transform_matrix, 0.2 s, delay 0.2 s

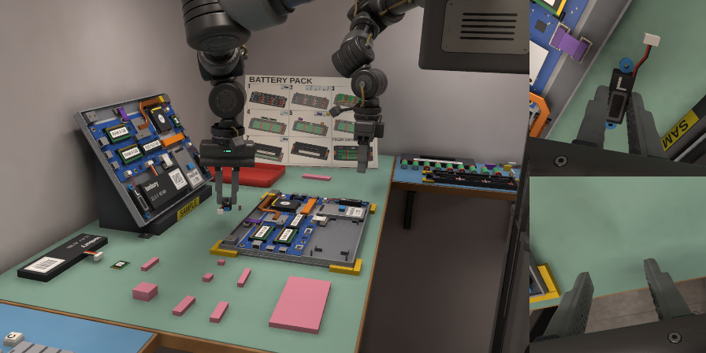R 268 -323 897, 0 0 -100, 5 -100 0, 50. L 500 22 882, 1 0 -100, 92 39 0, 19. Base. Camera 95 987 1222, 30 -91 -27, -95 -32 3
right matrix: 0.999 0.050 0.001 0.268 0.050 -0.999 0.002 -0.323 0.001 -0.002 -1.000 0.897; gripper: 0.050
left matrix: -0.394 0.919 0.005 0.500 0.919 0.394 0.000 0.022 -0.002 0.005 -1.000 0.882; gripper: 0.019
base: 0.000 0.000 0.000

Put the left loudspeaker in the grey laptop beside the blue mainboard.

right matrix: 0.999 0.049 0.002 0.267 0.049 -0.999 0.002 -0.323 0.002 -0.002 -1.000 0.898
left matrix: -0.113 0.994 -0.001 0.408 0.994 0.113 0.003 0.061 0.003 0.000 -1.000 0.891; gripper: 0.009
